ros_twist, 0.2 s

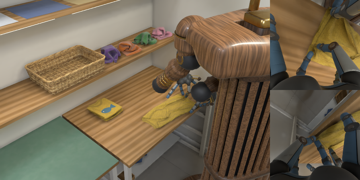R 498 -122 29, 33 17 -93, 82 44 37, 0, tips 0 -8 180, 116 0 177, 0 10 179, -115 0 177. L 635 -62 43, -13 -1 -99, -99 -7 13, 24, tips 0 22 179, 145 0 158, 0 -21 179, -146 0 157. Base. Camera -841 788 1196, 80 -24 -55, -31 -95 -3

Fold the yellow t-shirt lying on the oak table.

right_twist: {linear: {x: 0.000, y: 0.000, z: 0.000}, angular: {x: 0.00, y: 0.00, z: 0.00}}
right_gripper: {position: 0.000}
right_thumb: {thumb_x: 0.000, thumb_y: 0.000, thumb_z: 0.000}
right_index: {index_x: 0.000, index_y: 0.000, index_z: 0.000}
right_middle: {middle_x: 0.000, middle_y: 0.000, middle_z: 0.000}
right_ring: {ring_x: 0.000, ring_y: 0.000, ring_z: 0.000}
left_twist: {linear: {x: 0.022, y: 0.028, z: 0.099}, angular: {x: -0.01, y: -0.04, z: -0.27}}
left_gripper: {position: 0.024}
left_thumb: {thumb_x: 0.000, thumb_y: 0.000, thumb_z: 0.000}
left_index: {index_x: 0.000, index_y: 0.000, index_z: 0.000}
left_middle: {middle_x: 0.000, middle_y: 0.000, middle_z: 0.000}
left_ring: {ring_x: 0.000, ring_y: 0.000, ring_z: 0.000}
cmd_vel: {linear: {x: 0.000, y: 0.000}, angular: {z: 0.00}}
